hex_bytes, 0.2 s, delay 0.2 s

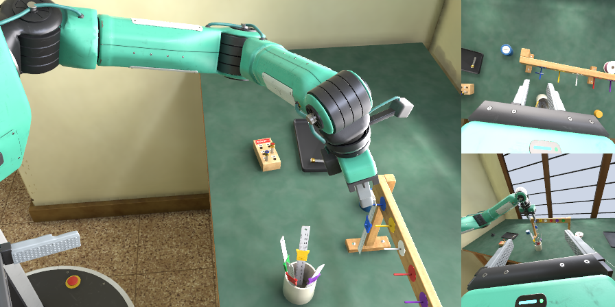R -167 469 282, 88 16 44, 45 -1 -89, 110. L 221 614 544, 34 94 4, 11 0 -99, 37. Camera 1645, 0 70 72, 100 0 0

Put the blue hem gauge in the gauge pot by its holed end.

80080080080080080000081680B8907F87FE81AAA2
